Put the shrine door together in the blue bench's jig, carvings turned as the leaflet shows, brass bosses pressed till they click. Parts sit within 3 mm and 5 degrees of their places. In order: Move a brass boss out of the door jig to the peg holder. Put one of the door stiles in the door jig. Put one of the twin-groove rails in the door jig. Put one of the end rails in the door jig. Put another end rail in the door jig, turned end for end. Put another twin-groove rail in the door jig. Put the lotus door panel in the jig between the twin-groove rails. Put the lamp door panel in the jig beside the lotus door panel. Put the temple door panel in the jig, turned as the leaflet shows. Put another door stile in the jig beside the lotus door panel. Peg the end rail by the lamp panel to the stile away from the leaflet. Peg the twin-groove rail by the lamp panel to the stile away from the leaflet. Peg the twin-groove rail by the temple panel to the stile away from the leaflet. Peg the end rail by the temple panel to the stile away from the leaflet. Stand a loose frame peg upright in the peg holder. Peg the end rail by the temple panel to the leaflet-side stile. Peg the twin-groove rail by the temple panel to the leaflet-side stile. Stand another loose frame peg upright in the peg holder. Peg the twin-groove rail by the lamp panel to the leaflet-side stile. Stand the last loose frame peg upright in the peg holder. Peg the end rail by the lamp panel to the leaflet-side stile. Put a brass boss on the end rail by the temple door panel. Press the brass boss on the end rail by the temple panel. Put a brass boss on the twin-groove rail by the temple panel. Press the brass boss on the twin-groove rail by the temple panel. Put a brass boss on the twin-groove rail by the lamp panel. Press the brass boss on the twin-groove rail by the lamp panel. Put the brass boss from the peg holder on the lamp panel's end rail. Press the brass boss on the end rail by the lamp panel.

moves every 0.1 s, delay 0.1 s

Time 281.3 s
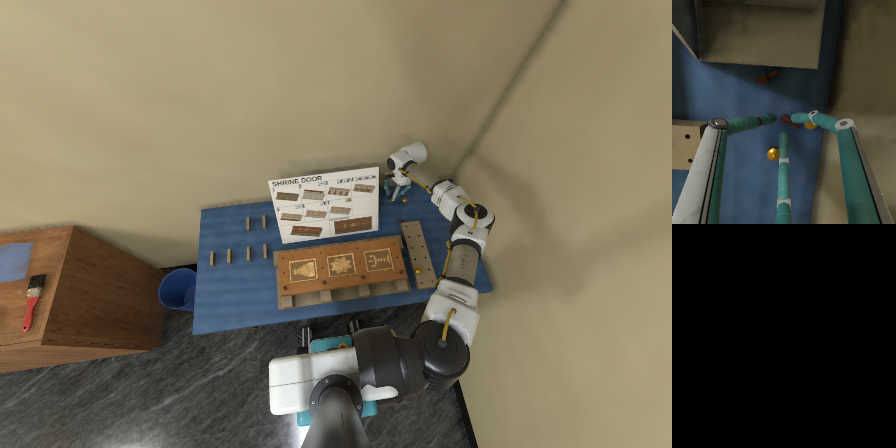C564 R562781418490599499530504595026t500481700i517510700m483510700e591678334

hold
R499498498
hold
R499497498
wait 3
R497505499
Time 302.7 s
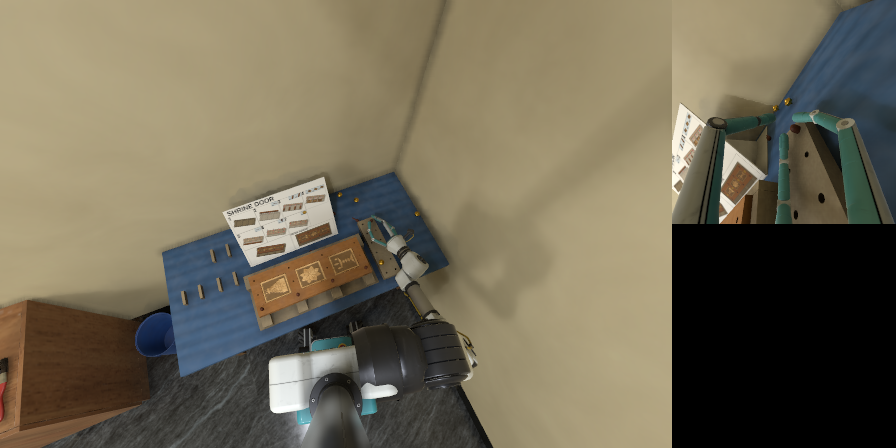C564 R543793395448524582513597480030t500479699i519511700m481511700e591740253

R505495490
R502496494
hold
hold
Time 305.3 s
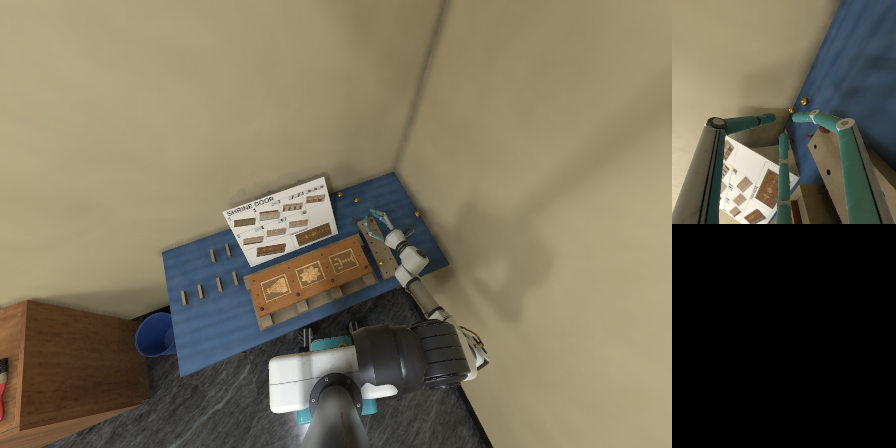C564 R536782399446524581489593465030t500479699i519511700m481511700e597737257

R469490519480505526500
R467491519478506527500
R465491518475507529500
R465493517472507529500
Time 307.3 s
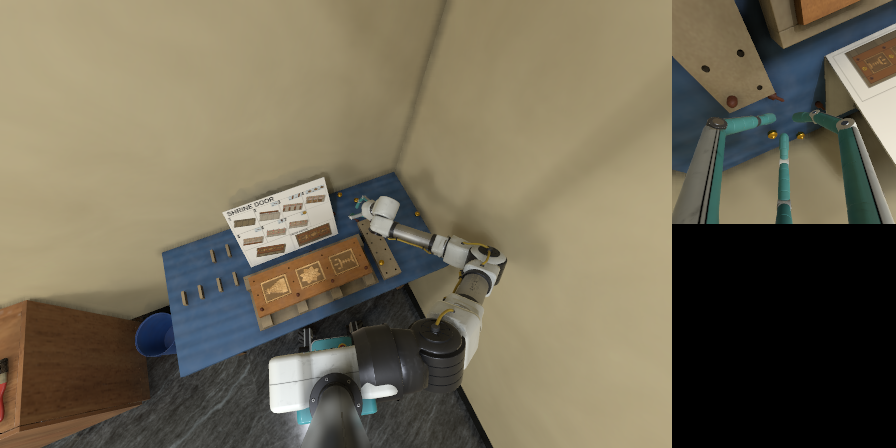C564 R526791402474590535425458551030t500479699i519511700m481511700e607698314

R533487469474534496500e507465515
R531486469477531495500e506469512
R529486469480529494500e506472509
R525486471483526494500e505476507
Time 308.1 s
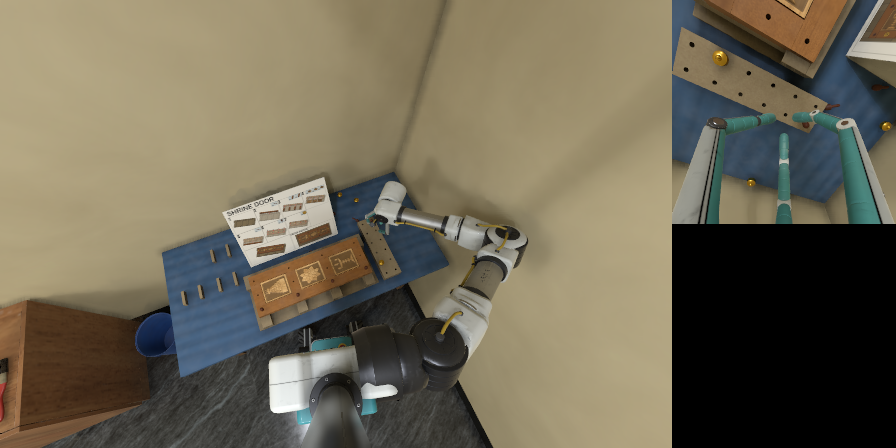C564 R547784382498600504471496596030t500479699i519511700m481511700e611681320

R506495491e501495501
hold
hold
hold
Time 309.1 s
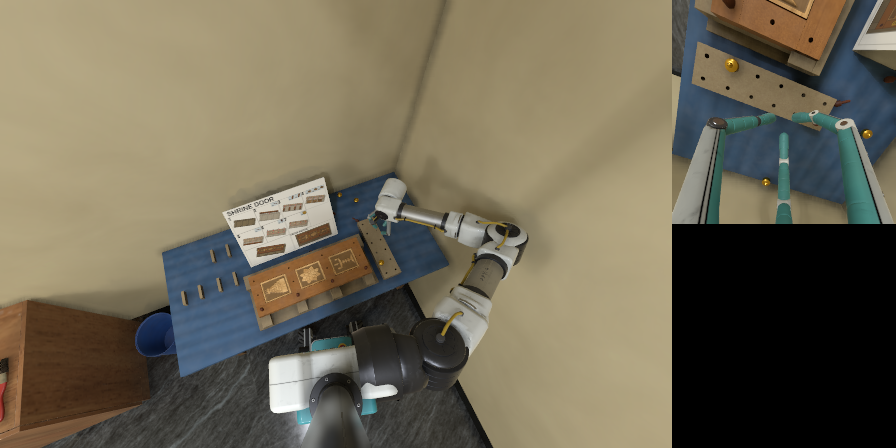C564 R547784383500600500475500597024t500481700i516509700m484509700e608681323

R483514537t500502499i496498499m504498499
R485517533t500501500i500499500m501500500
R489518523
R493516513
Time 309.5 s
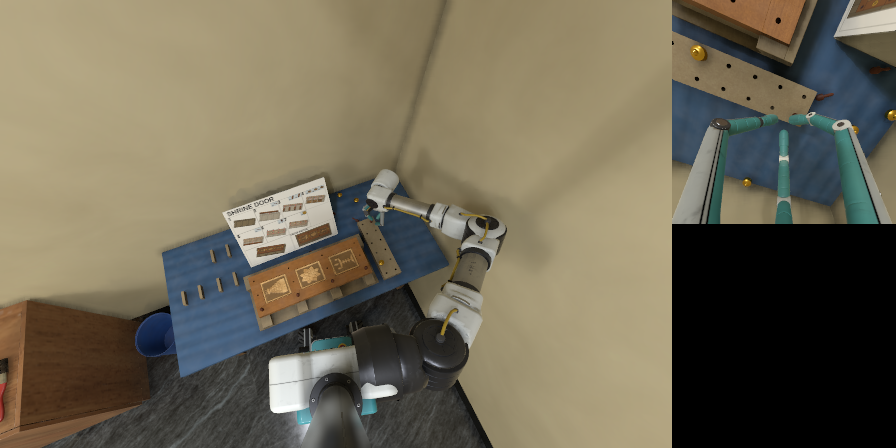C564 R542789394500600499475501597019t500483700i513508699m487508699e597685329

R497511506i501501500
hold
hold
hold
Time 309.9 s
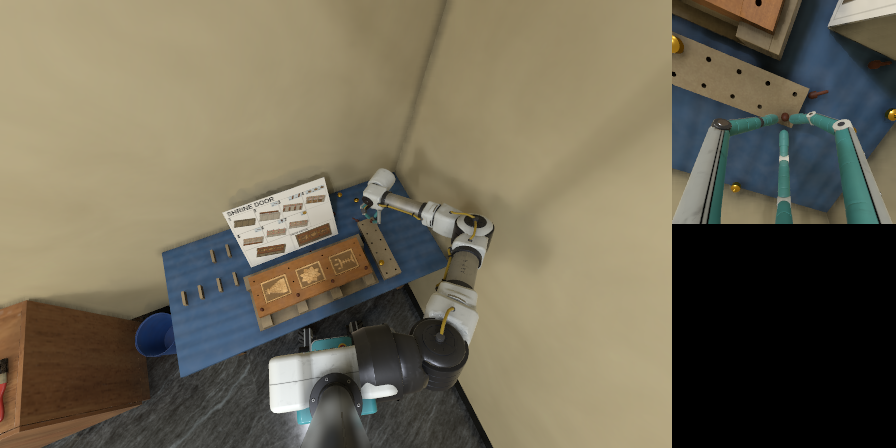C564 R541793397500600500475500597020t500483700i514508700m486508699e595686330

R499499498
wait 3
R497505498e496500503
R496511498
R496516498
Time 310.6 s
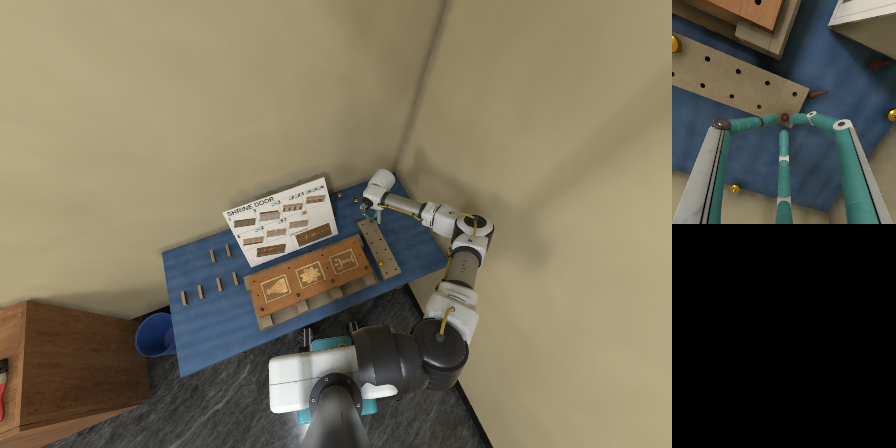C564 R541794397500600500475500597020t500483700i515508700m486508699e594687330

R497515499
R499510499
hold
R499501498
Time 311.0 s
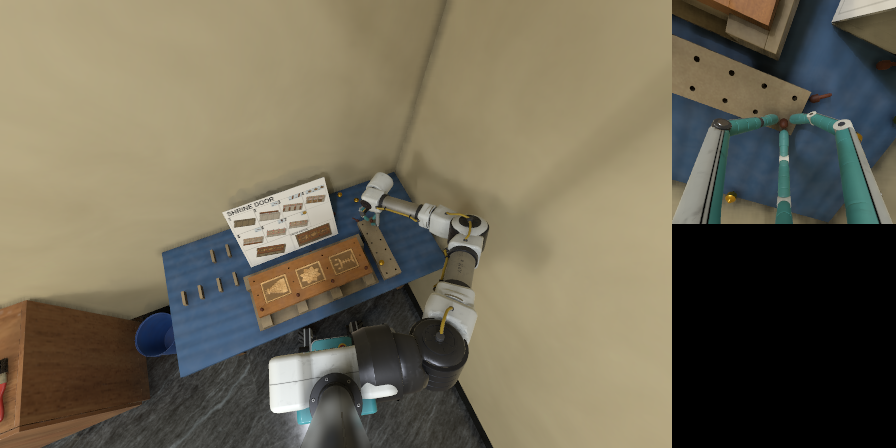C564 R540799397500600500475500597020t500483700i515508700m486508699e592689330

Rt500504500i497499500m502499500
Rt500506500i496497500m504497500
Rt500506500i496497500
Rt500506500i496497500m504498500
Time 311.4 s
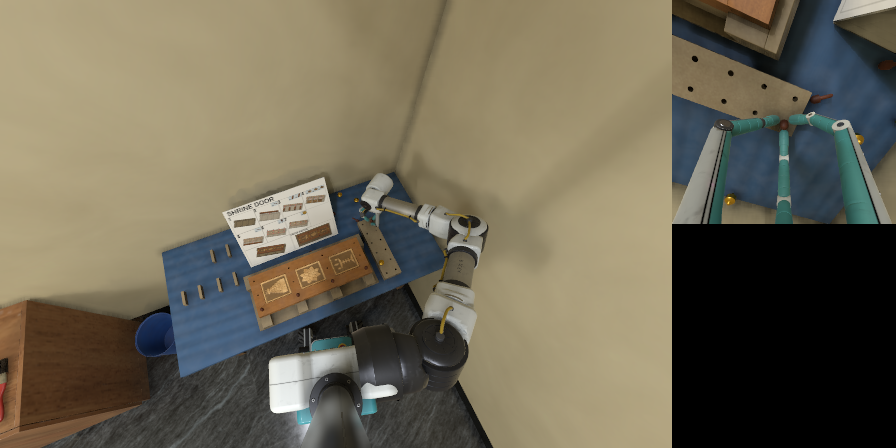C564 R540799397500600500475500597013t500488700i512507700m488507700e592689330

Rt500502499i499500499m501499499
Rt500506497i493496497m508495497
Rt500511495i486492494m514491494
Rt500514495i482489493m519489492
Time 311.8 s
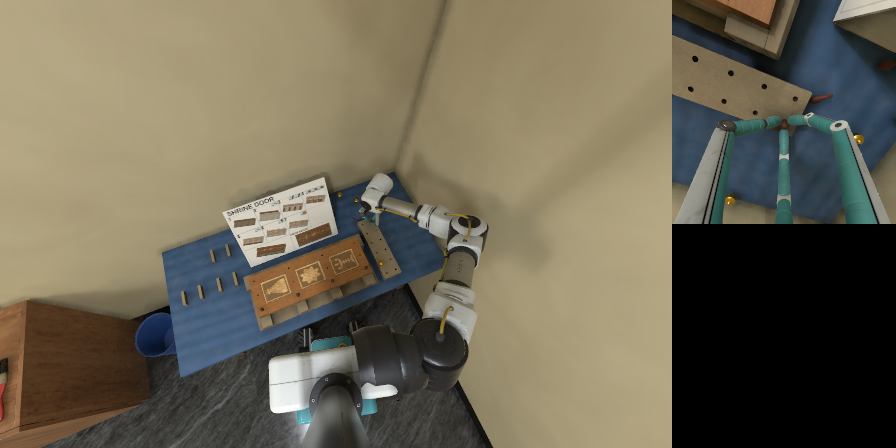C564 R540799397500600500475500597010t500490699i510506699m489506700e592689330

hold
hold
R499490499t500509497i489494496m513492495
R499480499
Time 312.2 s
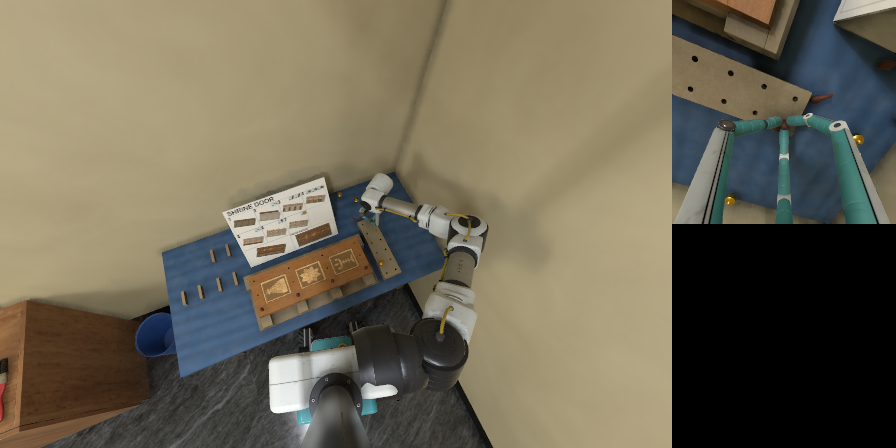C564 R540799397500600500475500597009t500490699i510505699m490506699e592688330

R499467499
R501460497i488493495
R504456488
R509459476
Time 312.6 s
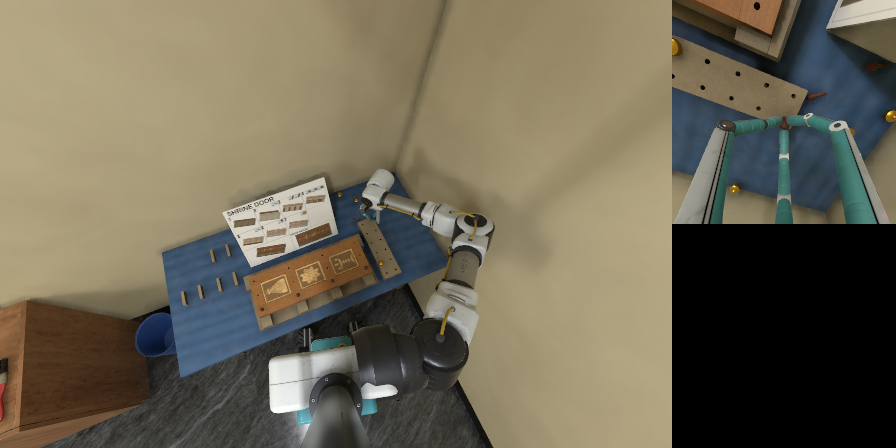C564 R540789396500600500475500597009t500490699i510506699m490506699e597683329

R515470461e536482480
R518483451
R520493446t500511496i485492494m516490493
R519498447t500509497i488493495m513492494
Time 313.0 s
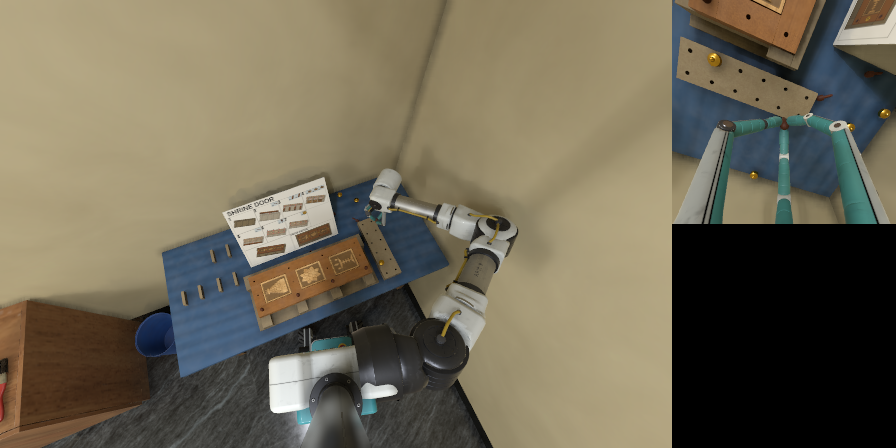C564 R546779384500600501475499597009t500490699i510506699m490506699e610678321

R516499457
R511499468m513492495
R506499482
R502499491
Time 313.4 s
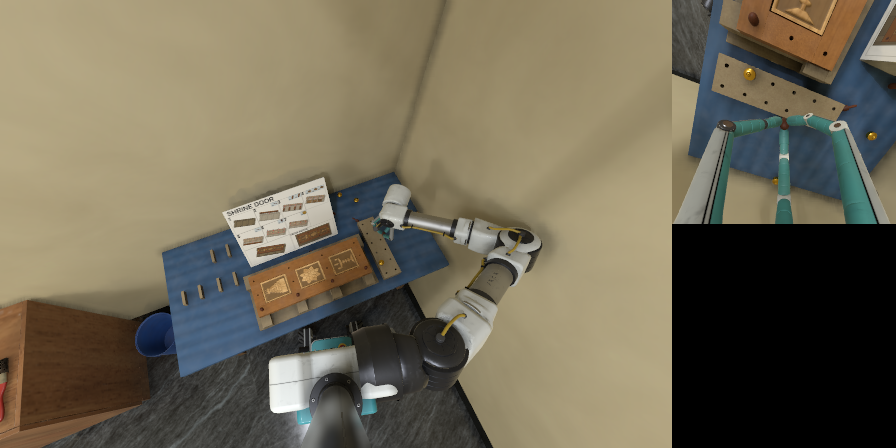C564 R551779371500600500475500597009t500490699i510506699m490506699e618677314

hold
hold
hold
B500500501
B500499508
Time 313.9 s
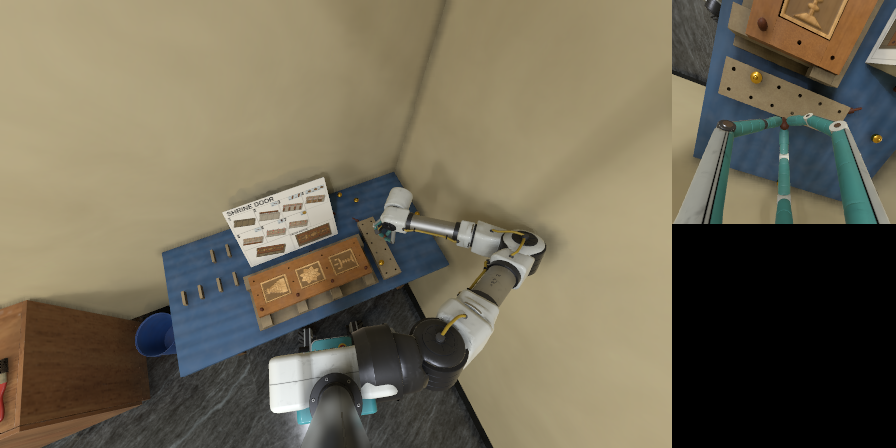C564 R551779369500600500475500597009t500490699i510506699m490506699e618677314

B500497521
B500494536
B500491549
B501490560
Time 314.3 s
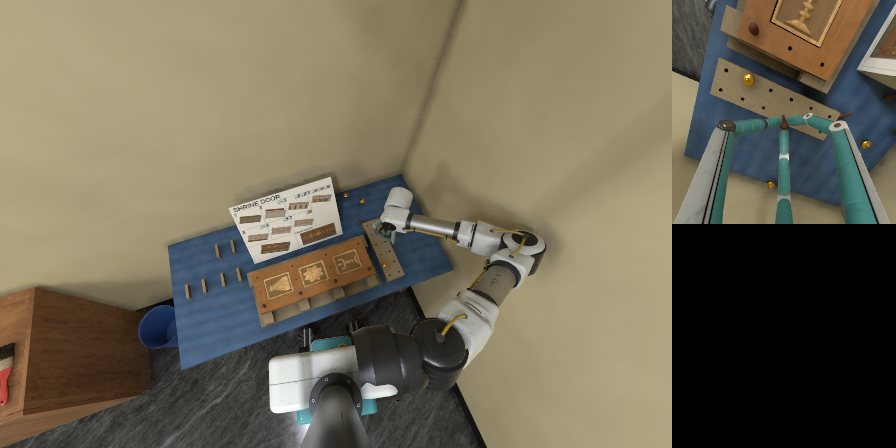C564 R552779370500600500475500597009t500490699i510506699m490506699e618677317

B501489567
B501488571
B501488572
B501489569
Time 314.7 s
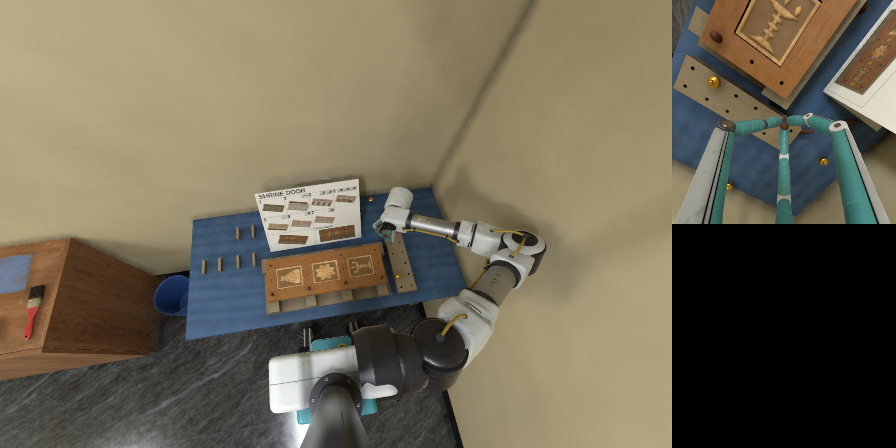C564 R551779369500600500475500597009t500490699i510506699m490506699e617677317

B500491562
B500492552
B500494540
B500496526
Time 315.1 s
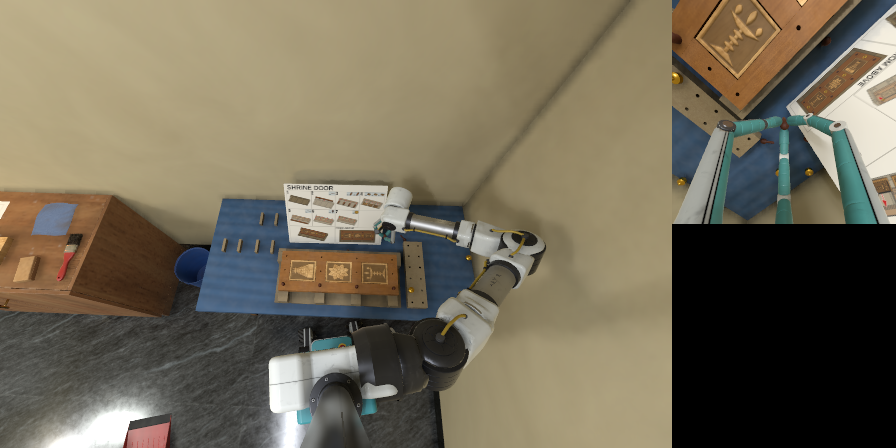C564 R551780369500600500475500597009t500490699i510506699m490506699e618677313

Rt500508498i487494495
hold
hold
hold
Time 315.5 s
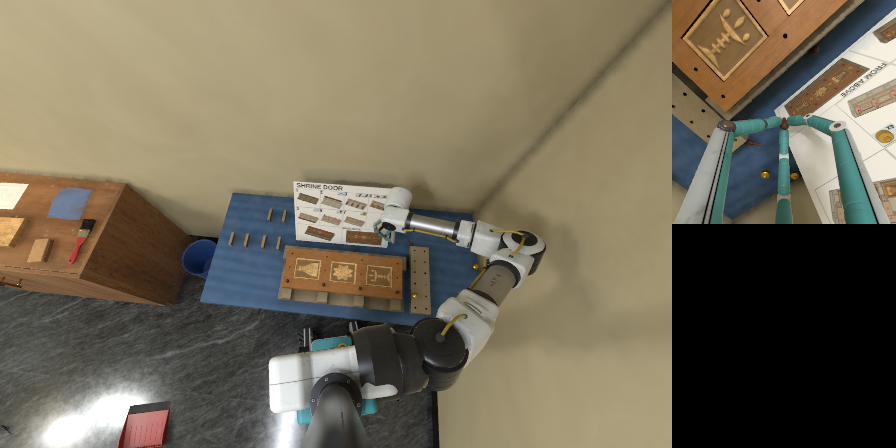C564 R551779369500600500475500597009t500490700i509506699m490506699e618677314

hold
R489498497500502500500
R476498495500503500500
R458498493500505500500
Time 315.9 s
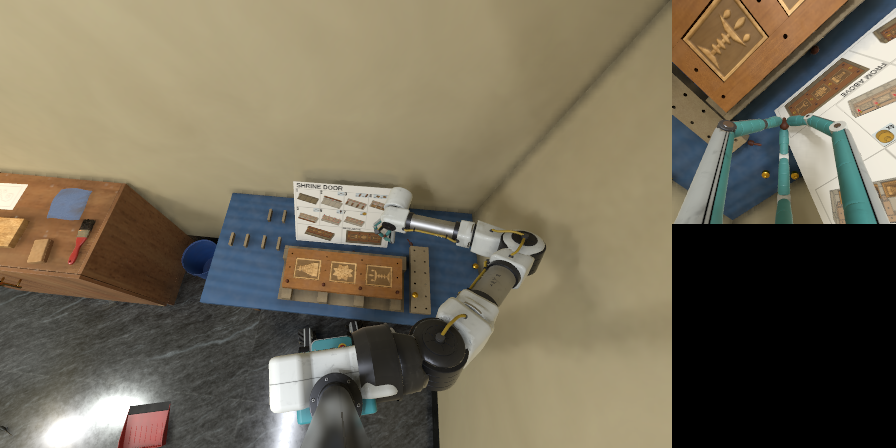C564 R549779369500600500476500597009t500490700i509506699m490506699e617678315

R446498491500507500500
R437497489500509500500
R434497488500510500500e464515526
R433497488500510500500e461513527
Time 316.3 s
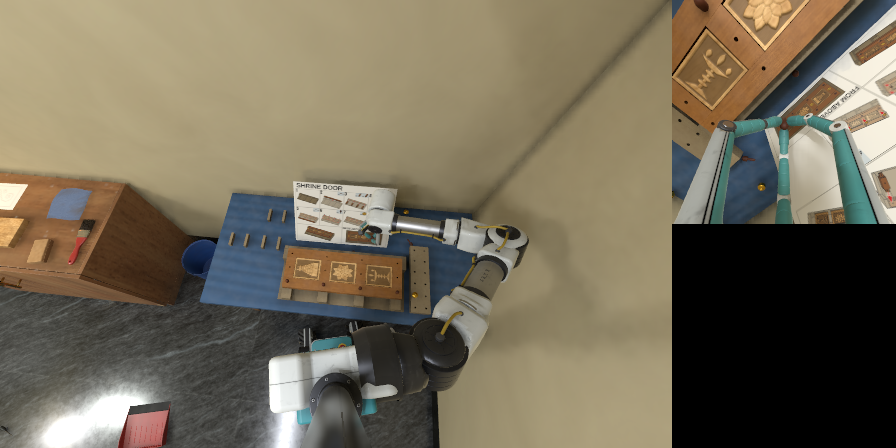C564 R532779366500600500484500599009t500490700i509506699m490506699e606683323

R432497489500509500500
R433497489500509500500
R432496489501509500500
R433497488501510500500
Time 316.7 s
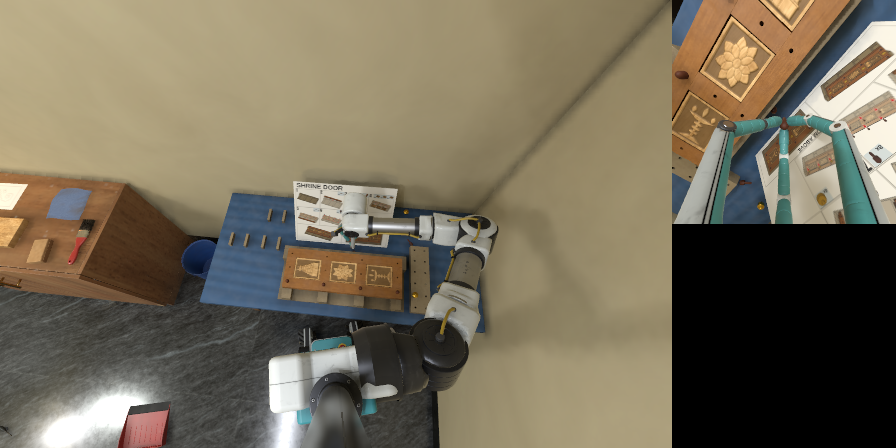C564 R509778362500600500496500600009t500490700i509506699m489506699e591688332

R433497488500510501500e449512518
R433497488500510501500
R433496489500509501500i488493494
R433497488501509500500
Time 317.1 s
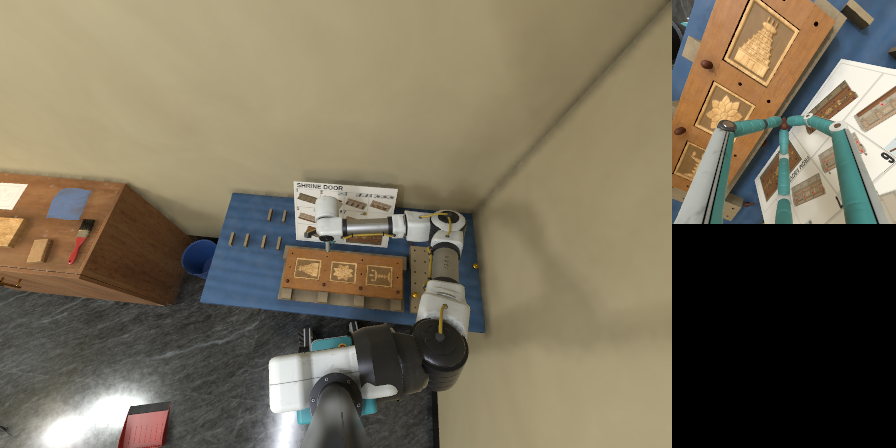C564 R487778359500600500507500600009t500490700i509506699m489506699e572693337

R433497488501509500500
R435499489501510500500e442508505
R440501490500510501500e445506502
R452504492500507501500
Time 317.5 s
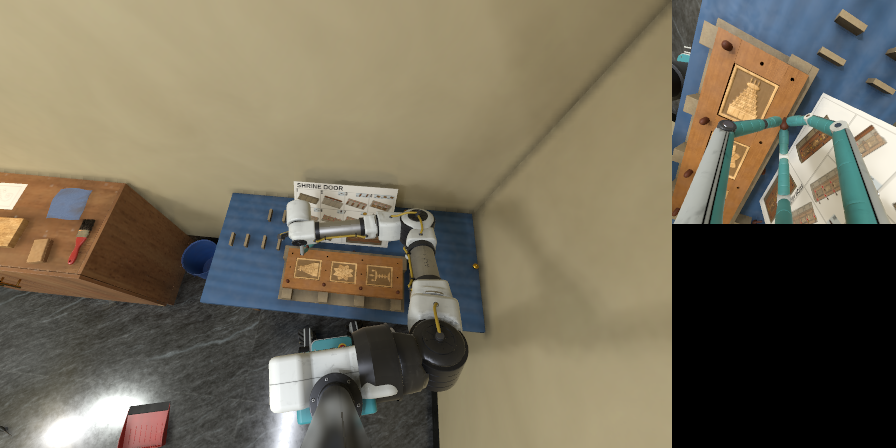C564 R465777355500600500519500598009t500490700i509506699m489506699e552696339

R466507493
R481506495
R492503497
Ri489493496m514492494
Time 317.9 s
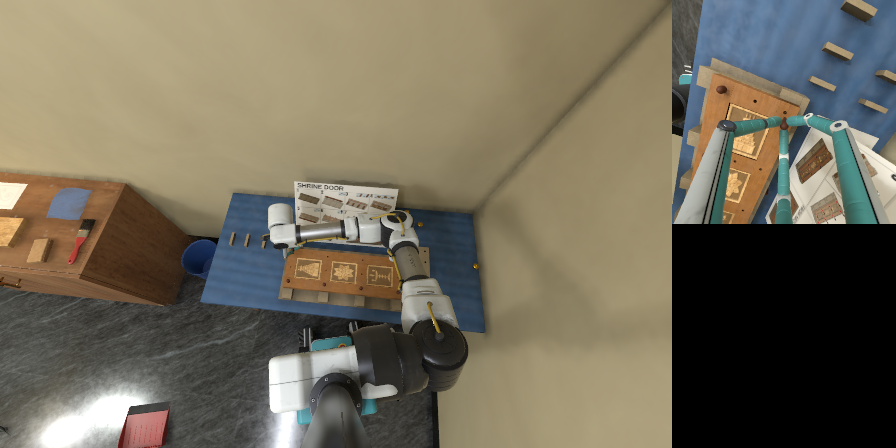C564 R454780353499600500523500597009t500490700i509506699m489506699e545698338

hold
hold
hold
hold
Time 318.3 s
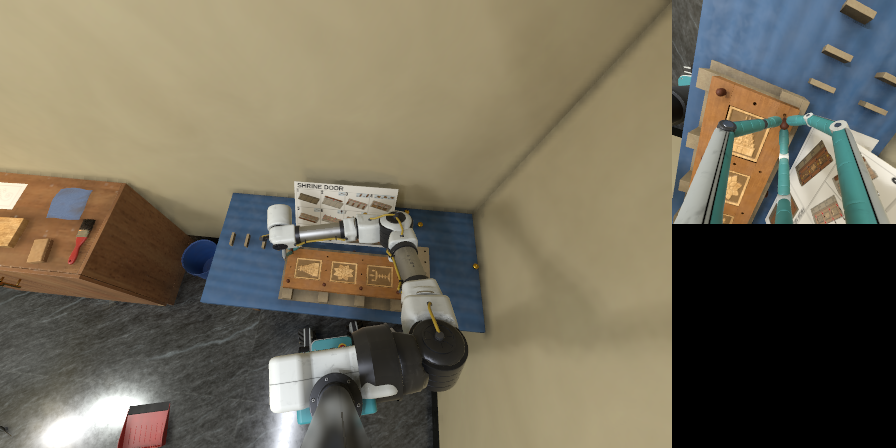C564 R454780353499600500523500597009t500490700i510505699m490506699e545698338

R499499499500501499500
hold
hold
hold
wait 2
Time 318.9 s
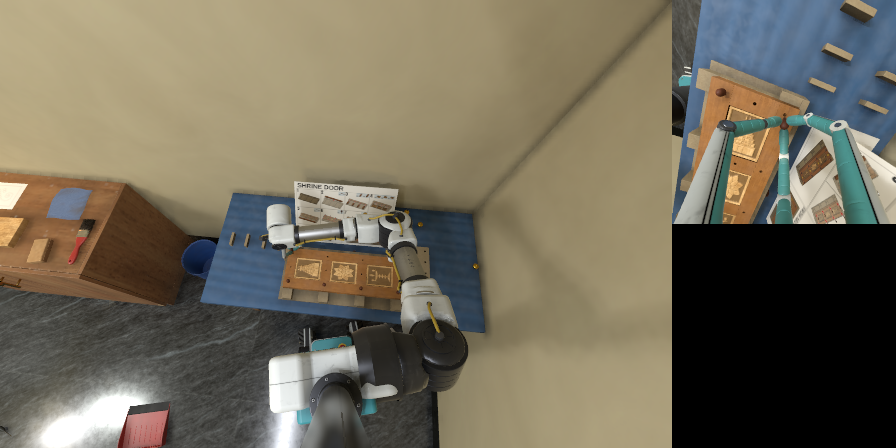C564 R454780353500600500524500597009t500490700i510505699m490506699e544698338

R499500499
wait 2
R498504499499500500500
R498509500498500500500
R498510500498500500500
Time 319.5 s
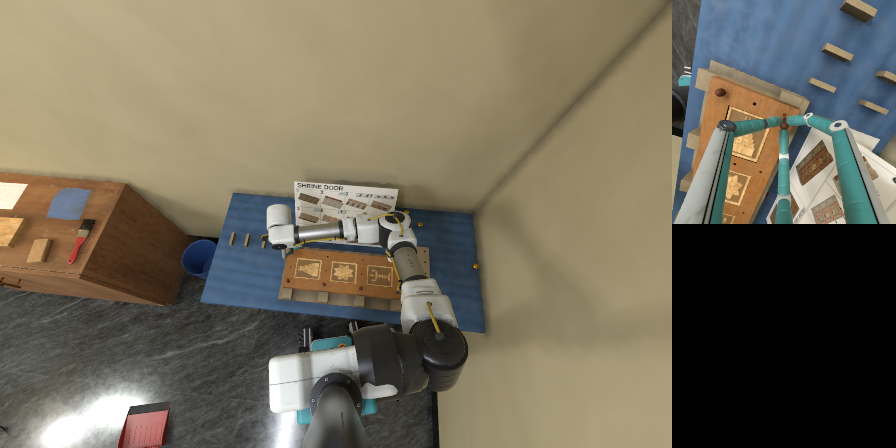C564 R454781353500600499524501597009t500490700i510505699m490506699e544699338

R498508500
R499506499
R499506499
R500505499
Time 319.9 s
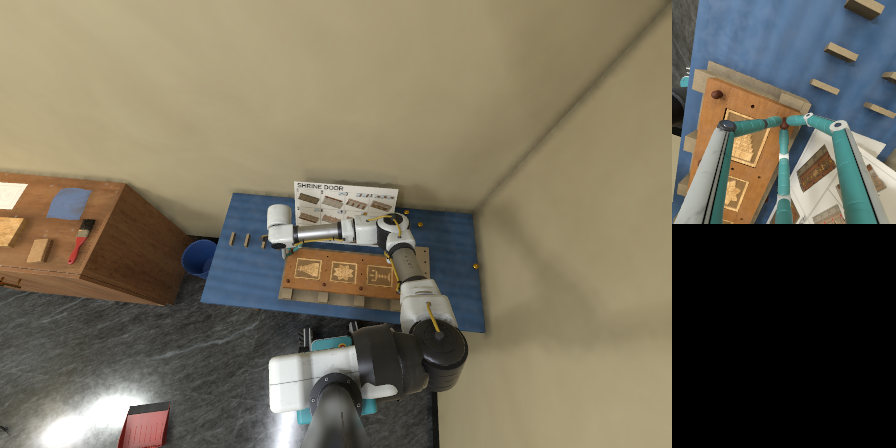C564 R454784353500600498524502597009t500490700i510505699m490506699e543700337

hold
hold
hold
R499504499
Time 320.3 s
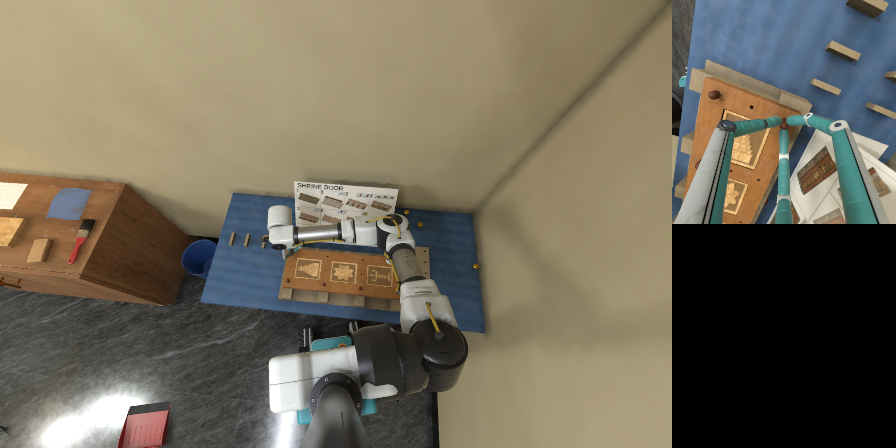C564 R454785354500600498524502597009t500490700i510505699m490506699e543700337

R499508499
R499511499t499509497i488495496m513492495
R499511499
R499507499500500500500
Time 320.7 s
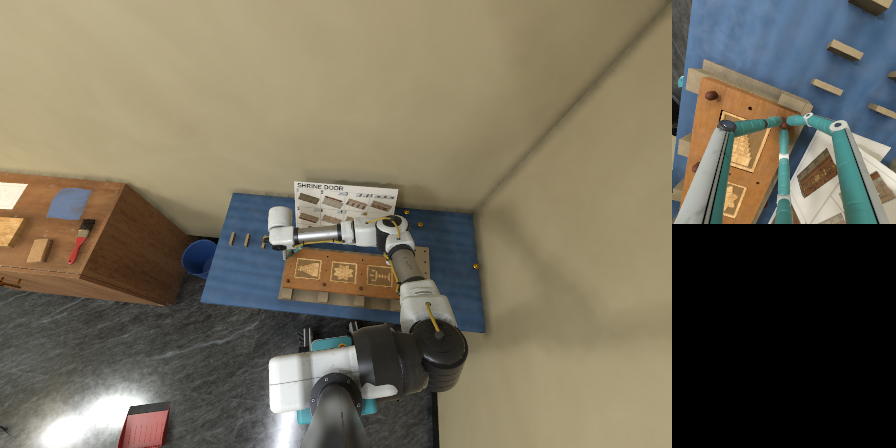C564 R454788353500600498524502597009t500490700i510506699m490506699e542702336

hold
R499500499
Rt499510496i488493495m514491494
hold
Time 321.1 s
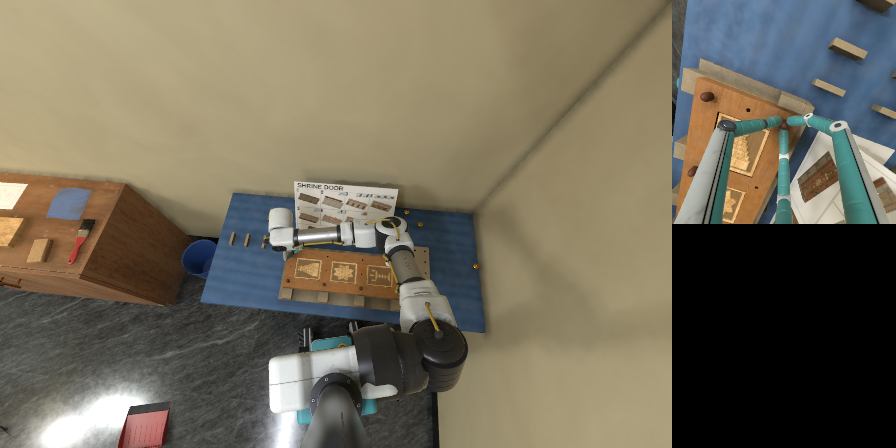C564 R454789354500600497524503597009t500490700i510506699m490506699e542702336

Ri487492495m515491494
Rt500505498i493496497m508495497
Rt500500501i500501500m500500501
Rt500499500i501501500m499501500
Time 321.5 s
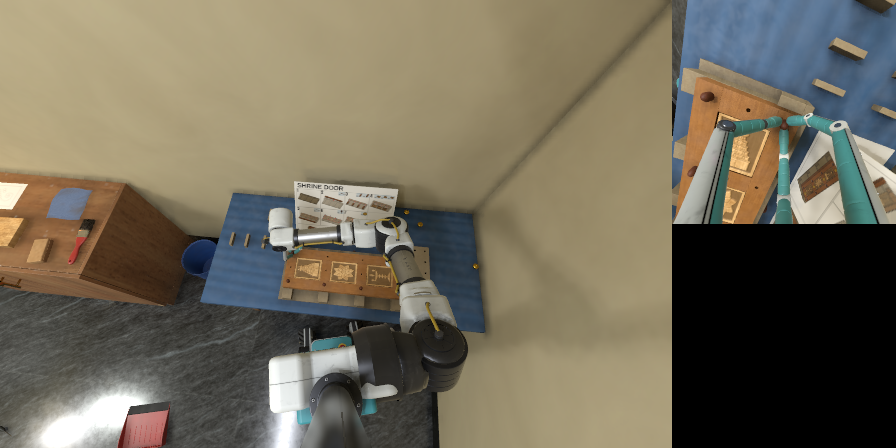C564 R454789354500600497524503597010t500489699i510506699m489506699e542702336

Rt500499500i501501500m499501500
Rt500498500i502501500m498501500
Rt500497500i502501500m498501500
Rm497502500
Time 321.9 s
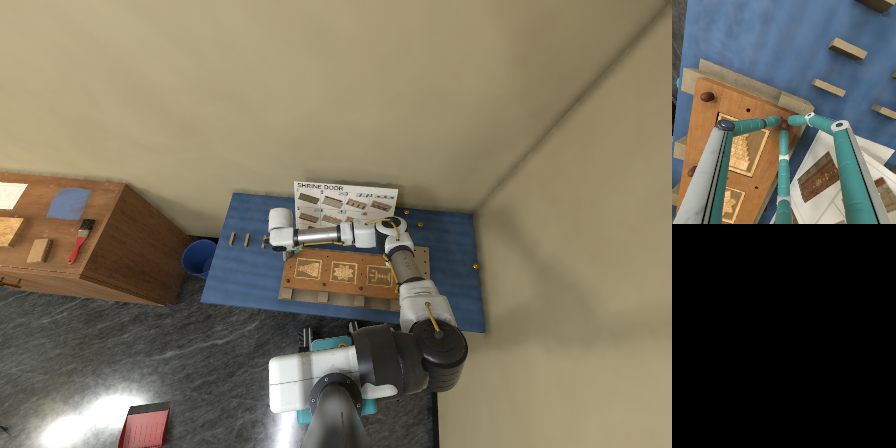C564 R454789354500600497524503597014t500487700i512507699m488507699e542702336

Rm497502500
Rm497502500
hold
R499495499
R499486500
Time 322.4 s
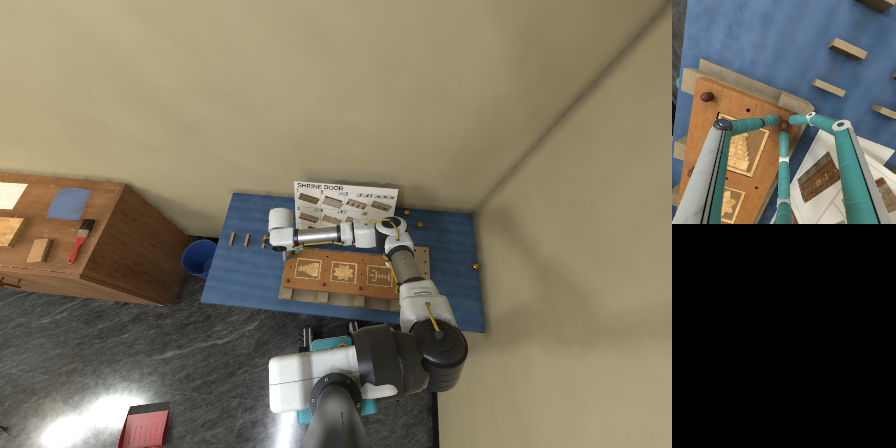C564 R454789354500600497524503597019t500485700i513508699m485509699e542702336

R505479501500498500500t500501500e509487508
R516476503499493500500t500505498i495496498m506497498e520485509
R531481505498485501500t500499500i500499500m501499500e534485508
R545487508497476503500i501500501m502499501e547487505
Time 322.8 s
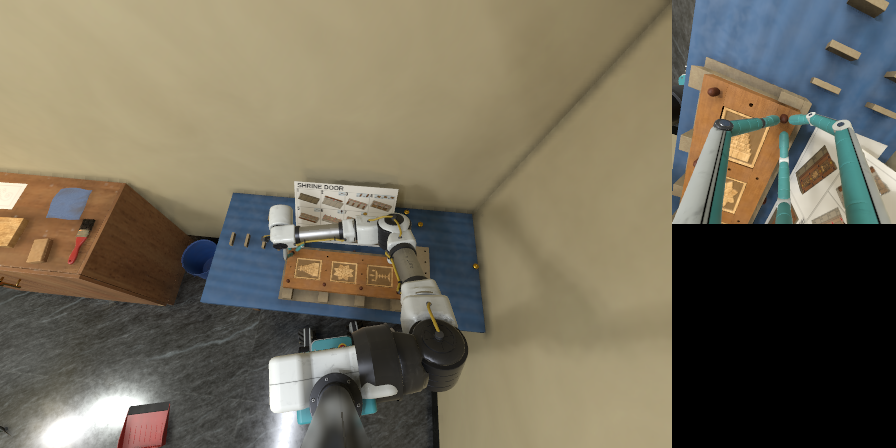C564 R457783354500600497519503598013t500488698i511506698m487508698e548698339

R555494509497471504500t500497501e555487502
R561498510496470504500e557486499
R562499511496471503500e555486496
R563499511497471503500e553484494
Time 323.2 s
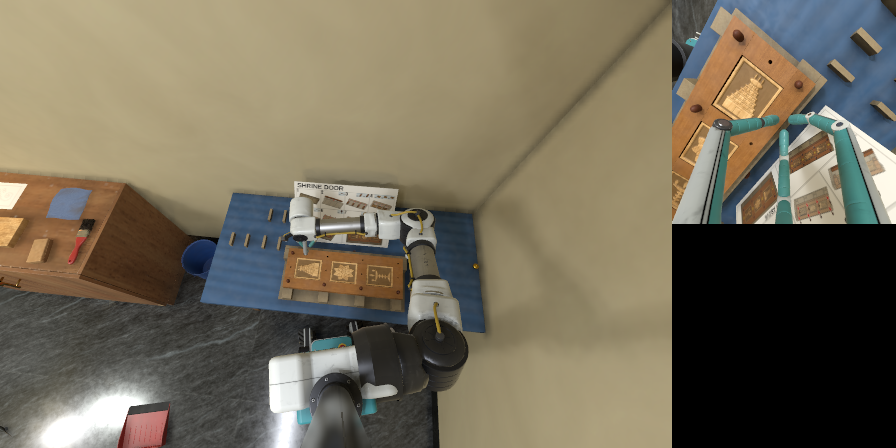C564 R475781358497600493486507599017t500485699i513507700m487508700e567693339

R563499511497471503500
R563499511497471503500
R563500511496471503500
R562502511496469503500
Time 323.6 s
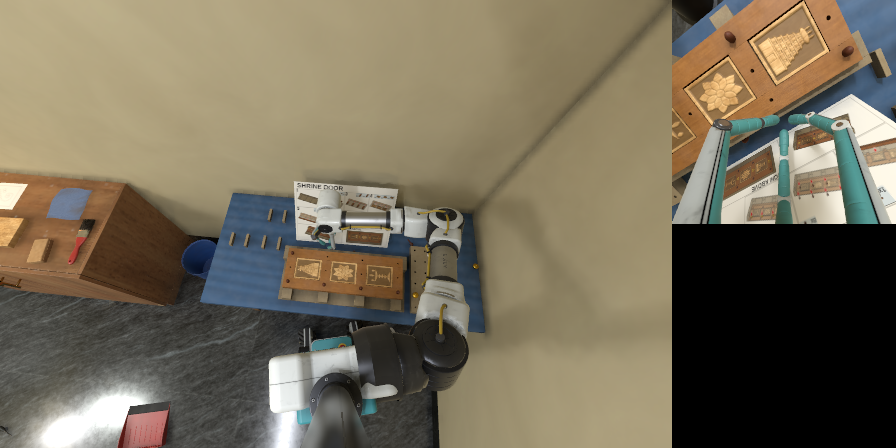C564 R494781361496599489458508590017t500485699i513507700m487508700e580689336

R558507509496470503500
R549513506497472503500
R536519502498477502500e516498492
R522522499498483501500
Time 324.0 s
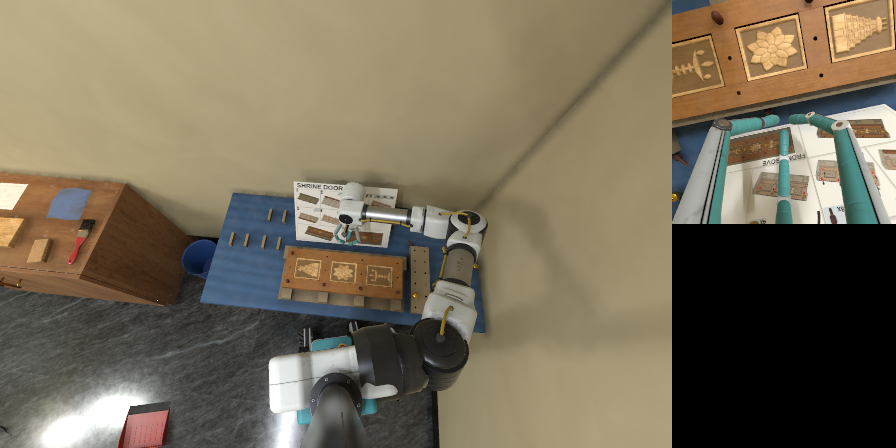C564 R515784365497598483426510567017t500485699i513507700m487508700e593686331

R511519498499490501500
hold
R501504498500498500500
hold
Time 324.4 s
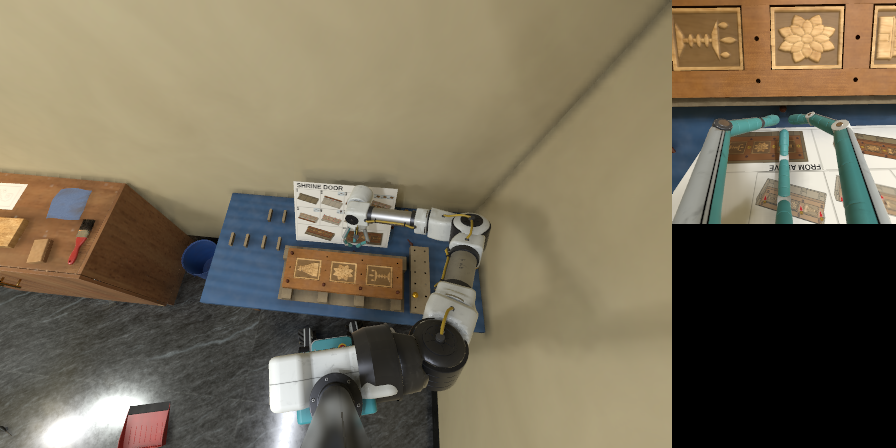C564 R520790364498598481419509558017t500485699i513507700m487508700e593687331

hold
hold
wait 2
R498505498
R498512497
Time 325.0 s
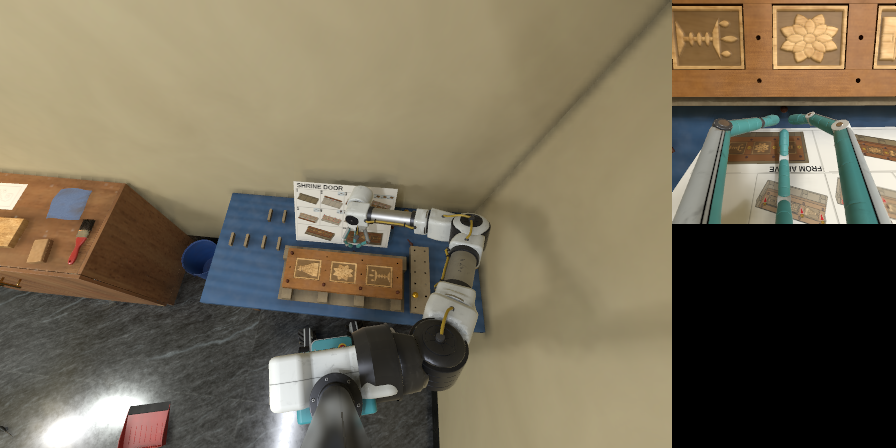C564 R520790364498598481418510557017t500485699i513507700m487508700e593687331

R498517495
R499518495
R499517495
R499514496
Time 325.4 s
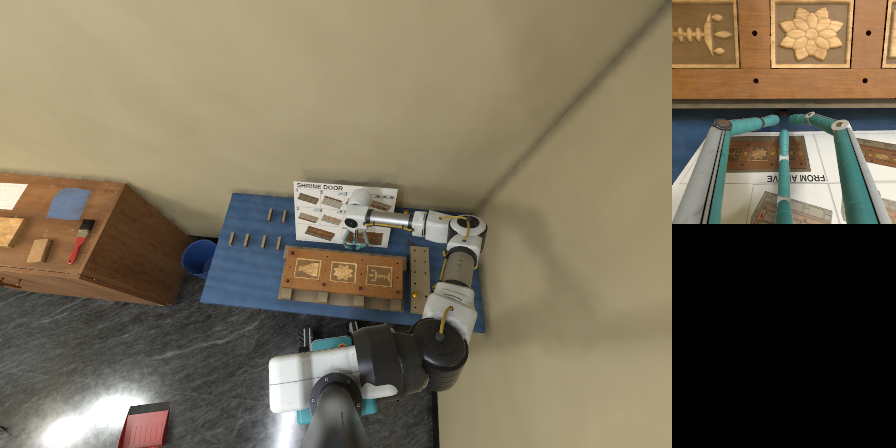C564 R520796363498598480419510557017t500485699i513507700m487508700e592690330

R499511497
R499509497
R499506498
hold
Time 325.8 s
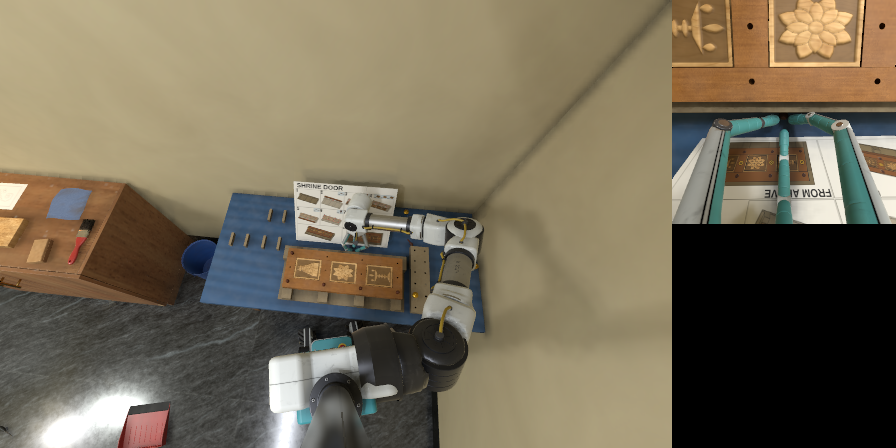C564 R519800362498598481419510557017t500485699i513507700m487508700e591692330

hold
hold
Rt500505500i495498500m505497500
hold
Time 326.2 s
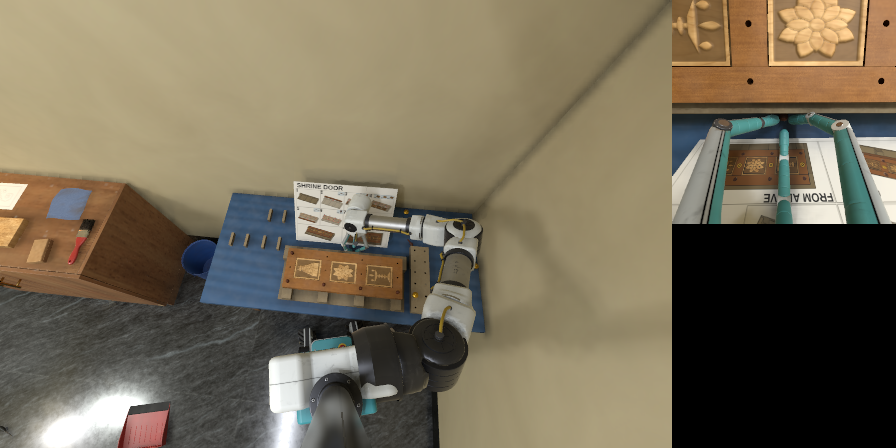C564 R519801362498598481419510557016t500485699i513507700m487508700e591692330

Rt500505500i495497500m505497500
Rt500505500i495497500m505497500
Rt500505500i495497500m505497500
Rt500505500i495496500m504497500
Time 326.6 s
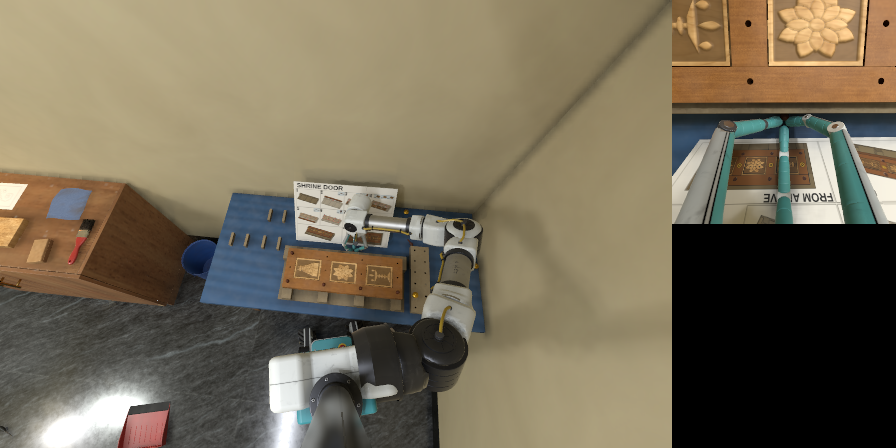C564 R519801362498598481419510557002t500492700i506505700m494503700e591692330

Rt500502499i497497498m503498498
Rt500504499i495496498m505497498
hold
hold
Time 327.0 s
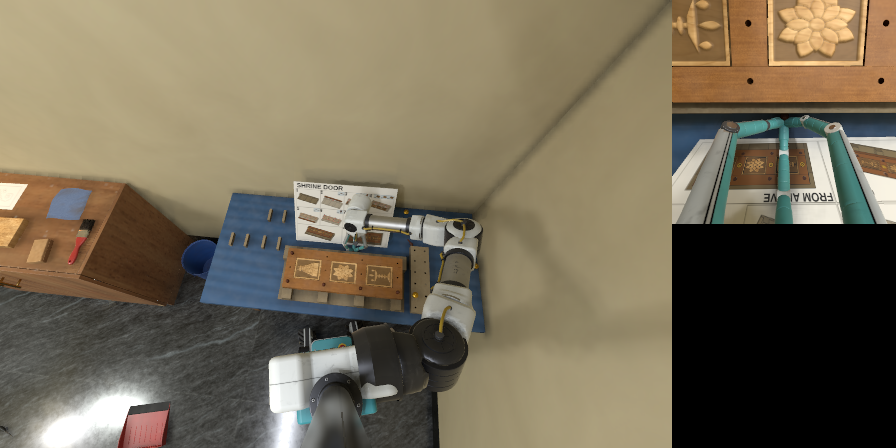C564 R519801362498598481419510557000t500494700i505503700m495503700e591692330

R500499499499500500500
R500499499496500500500
R500499500494500500500
R499499501492500501500
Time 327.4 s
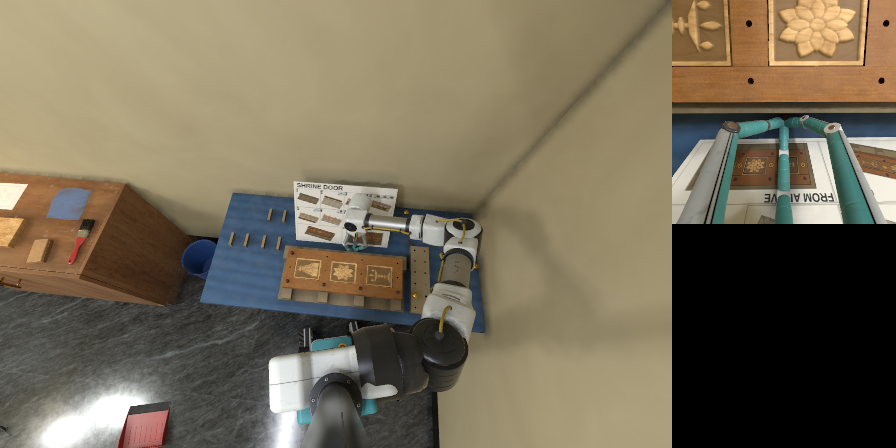C564 R519801362498598478419511557000t500494700i505504700m495503700e590693330

R499499501492500501500
R499499501492501501500
R499499500492500501500
R499499500493500501500
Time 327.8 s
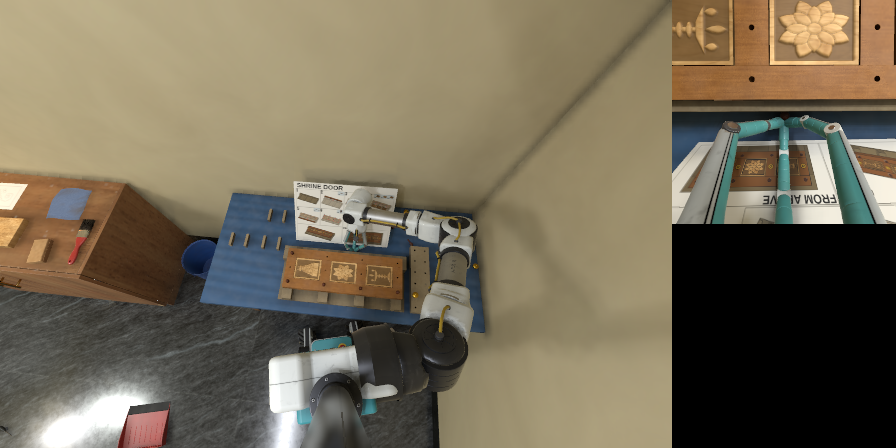C564 R520801363497595469419515556000t500494700i505504700m495503700e586693332

Rt500500499i499499498m502499498
Rt500494499i505502499m495503499
Rt500490499i509504499m491505499
Rt500490500i509504500m491506500
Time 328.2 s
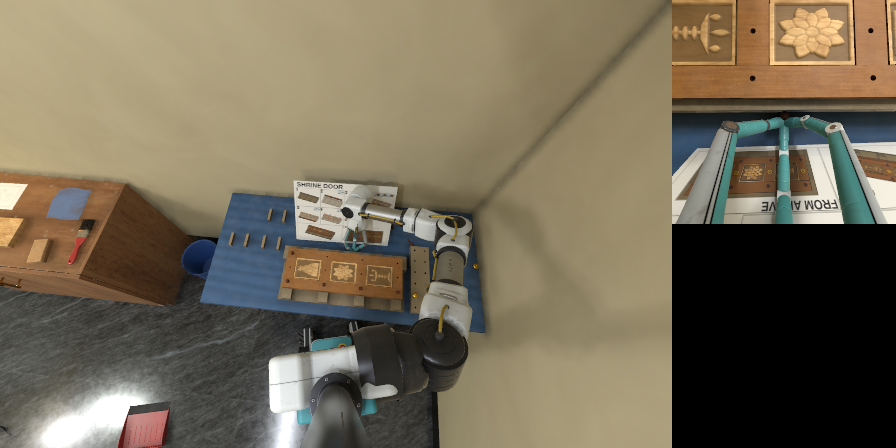C564 R519801362496594465418517555004t500490699i506505699m493504699e585693332

Ri508503500m492505500
Rt500499500i503501500
R499500498i501500500m496502500
R499500497
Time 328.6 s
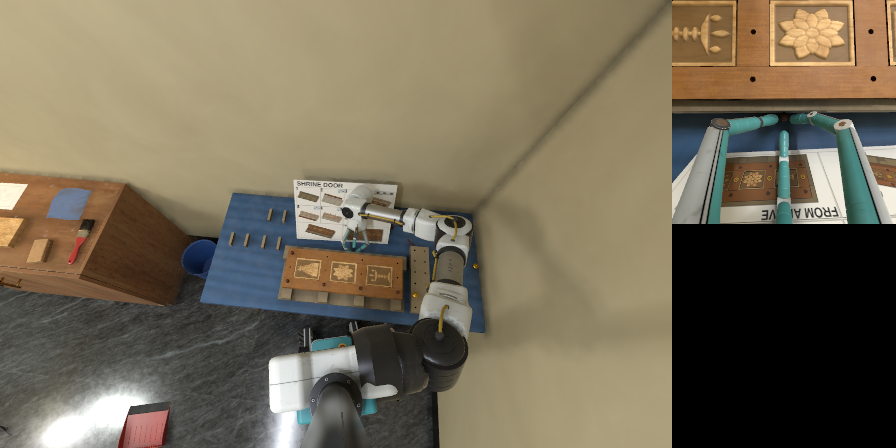C564 R519801362496594465418517555022t500483699i515509699m484509699e585693332

R499500496m499501501
R499500495
Ri499500500m502499500
Rm503498499
